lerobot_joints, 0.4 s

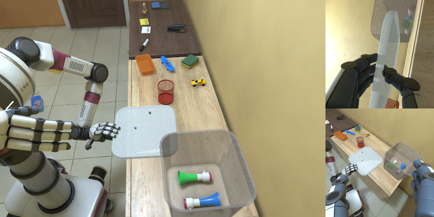R joints 170 57 50 129 -47 -41 84, 398 -110 516, 47 64 -61, 87 -47 17, 126, tips 0 -75 145, 23 74 147, 0 74 147, -23 74 147. L joints 36 42 60 102 -88 108 -58, 373 197 56, 91 -11 39, 40 0 -92, 0, tips 0 8 143, 23 -9 148, 0 -9 147, -23 -8 147. Torso joints 337. Camera 711 -366 903, -14 66 -74, 98 20 -1
{"right_j1.pos": 169.5, "right_j2.pos": 57.0, "right_j3.pos": 50.0, "right_j4.pos": 128.6, "right_j5.pos": -47.5, "right_j6.pos": -41.5, "right_j7.pos": 84.0, "right_grip.pos": 100, "right_thumb_x.pos": 0.0, "right_thumb_y.pos": -75.3, "right_thumb_z.pos": 145.1, "right_index_x.pos": 23.0, "right_index_y.pos": 73.6, "right_index_z.pos": 146.7, "right_middle_x.pos": 0.0, "right_middle_y.pos": 73.6, "right_middle_z.pos": 146.7, "right_ring_x.pos": -23.0, "right_ring_y.pos": 73.6, "right_ring_z.pos": 146.7, "left_j1.pos": 35.9, "left_j2.pos": 41.8, "left_j3.pos": 59.8, "left_j4.pos": 102.1, "left_j5.pos": -88.4, "left_j6.pos": 107.8, "left_j7.pos": -58.1, "left_grip.pos": 0, "left_thumb_x.pos": 0.0, "left_thumb_y.pos": 7.6, "left_thumb_z.pos": 143.1, "left_index_x.pos": 23.0, "left_index_y.pos": -9.4, "left_index_z.pos": 147.5, "left_middle_x.pos": 0.0, "left_middle_y.pos": -8.9, "left_middle_z.pos": 146.9, "left_ring_x.pos": -23.0, "left_ring_y.pos": -8.0, "left_ring_z.pos": 147.1, "t1.pos": 337.1}

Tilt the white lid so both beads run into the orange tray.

{"right_j1.pos": 169.6, "right_j2.pos": 57.0, "right_j3.pos": 50.1, "right_j4.pos": 128.5, "right_j5.pos": -47.4, "right_j6.pos": -41.6, "right_j7.pos": 84.0, "right_grip.pos": 100, "right_thumb_x.pos": 0.0, "right_thumb_y.pos": -75.3, "right_thumb_z.pos": 145.1, "right_index_x.pos": 23.0, "right_index_y.pos": 73.6, "right_index_z.pos": 146.8, "right_middle_x.pos": 0.0, "right_middle_y.pos": 73.6, "right_middle_z.pos": 146.8, "right_ring_x.pos": -23.0, "right_ring_y.pos": 73.6, "right_ring_z.pos": 146.8, "left_j1.pos": 35.6, "left_j2.pos": 42.8, "left_j3.pos": 60.7, "left_j4.pos": 103.1, "left_j5.pos": -89.3, "left_j6.pos": 107.0, "left_j7.pos": -58.7, "left_grip.pos": 0, "left_thumb_x.pos": 0.0, "left_thumb_y.pos": -17.5, "left_thumb_z.pos": 129.0, "left_index_x.pos": 23.0, "left_index_y.pos": 12.4, "left_index_z.pos": 136.6, "left_middle_x.pos": 0.0, "left_middle_y.pos": 9.9, "left_middle_z.pos": 136.9, "left_ring_x.pos": -23.0, "left_ring_y.pos": 11.9, "left_ring_z.pos": 137.1, "t1.pos": 336.4}
